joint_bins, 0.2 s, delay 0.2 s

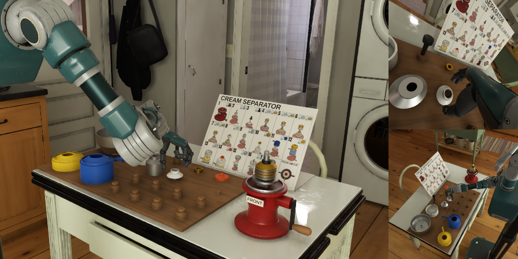R joints 17 34 -40 100 2 -79 70, 515 -195 838, -1 -1 -100, 88 -48 -1, 66, tips 15 7 124, 23 87 125, 6 87 125, -10 40 66, -21 39 60. Torso joints 815. Camera -517 -962 1329, 80 53 -27, 56 -83 2

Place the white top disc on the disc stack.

127 127 127 124 126 131 129 85 128 132 128 128 123 128 128 122 128 128 128 128 128 128 128 128
